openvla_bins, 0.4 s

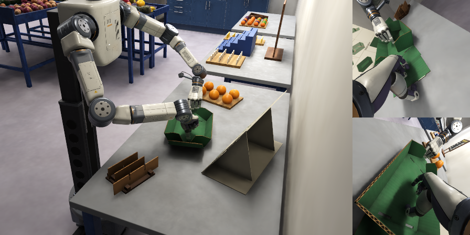R 60 82 1386, 19 85 49, 15 -52 84, 40, tips 11 11 119, 15 88 123, 6 44 74, -10 40 66, -22 39 60. L 84 -40 1629, -4 89 45, 23 -43 87, 31, tips 16 -15 107, 16 -79 107, 6 -44 74, -10 -40 67, -22 -39 60. Base. Camera 1624, 4 -87 -50

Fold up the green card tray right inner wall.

128 128 128 128 128 128 110 130 128 128 128 127 127 128 128 128 128 128 128 128 128 128 126 132 119 116 125 131 81 128 128 128 128 128 128 128 128 128 128 128 128 128 128 128 128 128 128
